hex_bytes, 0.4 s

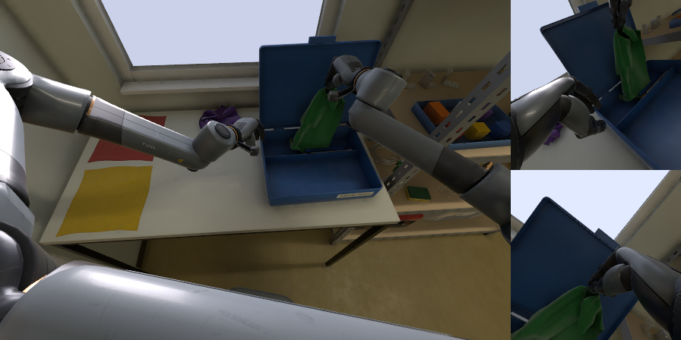R 225 400 587, -9 86 50, -9 -51 86, 0, tips 15 40 125, 24 48 124, 6 52 125, -13 47 121. L 8 528 460, 31 93 17, -26 26 -93, 24, tips 17 -27 124, 25 -67 125, 6 -67 124, -14 -67 121. Base. Head 10 56. Camera 1479, 0 83 56, 100 0 0

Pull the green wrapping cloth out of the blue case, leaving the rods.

83B85175F7AB8347C7FEB800800800800800800800800800800800800800800800800800800C0A800800800800800800800800800800800800800800800800800
